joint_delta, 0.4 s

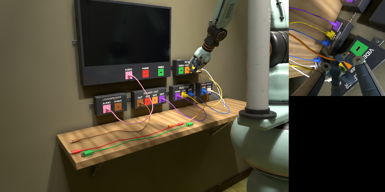R joints 23 15 124 -99 -15 82, 501 -155 1039, 58 0 -81, 81 0 58, 14, tips 0 28 102, 8 -1 141, -8 0 142. Torso joints 312. Base. Camera -368 763 1171, 81 -54 -22, -56 -83 -1

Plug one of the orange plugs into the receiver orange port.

R502505496504498494502t500500500i483498490m518497489 B500500500
